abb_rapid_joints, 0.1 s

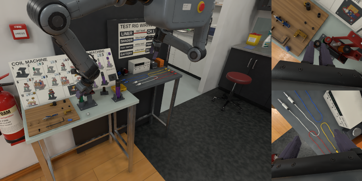R joints -10 5 -11 120 31 -99 95, 391 -217 1098, 19 8 -98, 91 -40 14, 94. L joints -46 74 -27 116 22 -43 -92, 232 463 1002, 47 26 -85, 47 -88 -1, 19. Torso joints 711. Base. Camera -601 650 1523, 70 -50 -51, -56 -83 5
T_ROB_R: MoveAbsJ [-10.1,4.6,-11.1,120.0,31.2,-98.9,94.8], vmax, fine, tool0;
T_ROB_R: g_MoveTo 94.0;
T_ROB_L: MoveAbsJ [-46.0,74.3,-27.5,116.3,22.2,-43.3,-92.3], vmax, fine, tool0;
T_ROB_L: g_MoveTo 18.5;
Set_torso [711.3];
Set_base [0.0,0.0,0.0];

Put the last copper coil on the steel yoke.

T_ROB_R: MoveAbsJ [-10.1,4.7,-11.2,120.0,31.2,-99.0,94.9], vmax, fine, tool0;
T_ROB_L: MoveAbsJ [-51.9,89.7,-27.3,121.5,24.9,-36.2,-92.2], vmax, fine, tool0;
T_ROB_L: g_MoveTo 0.0;
Set_base [0.0,-0.1,0.0];
